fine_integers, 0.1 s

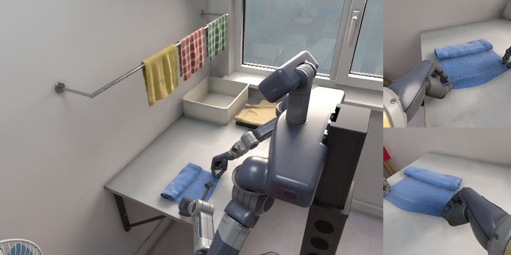R 386 -158 774, 1 53 -85, 100 -1 0, 0, tips 17 40 123, 16 55 123, 6 45 63, -10 41 56, -22 41 51. L 386 61 775, 0 -53 -85, -100 1 0, 0, tips 16 -40 122, 17 -55 124, 6 -45 63, -10 -42 56, -22 -42 51. Base. Camera -112 825 1808, 44 -70 -56, -87 -49 -7
38647,-15781,77407,-19217,-18955,-5534,0,1656,3970,12255,1644,5524,12341,630,4480,6262,-1020,4130,5650,-2171,4134,5114,38617,6124,77470,18971,-19110,5456,0,1595,-3960,12241,1688,-5496,12352,632,-4471,6298,-1029,-4228,5606,-2189,-4185,5089,0,0,0

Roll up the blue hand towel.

38645,-15787,77291,-19223,-18954,-5509,0,1971,6977,10749,2239,2629,10753,626,4483,6254,-1004,4313,5575,-2142,4172,5068,38631,6112,77385,18974,-19113,5440,0,1993,-6959,10728,2285,-2593,10751,628,-4454,6274,-1011,-4359,5561,-2150,-4192,5066,-6,-14,-2
